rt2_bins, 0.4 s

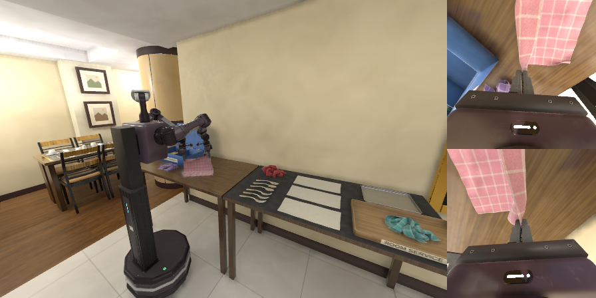R 615 -113 146, 20 -4 -98, 80 59 14, 2. L 466 88 126, 13 5 -99, -80 -59 -13, 3. Base. Camera -634 -1132 656, 80 54 -26, 56 -83 -3

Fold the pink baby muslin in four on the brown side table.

0 127 127 127 128 128 128 255 127 127 127 128 128 128 242 128 128 128
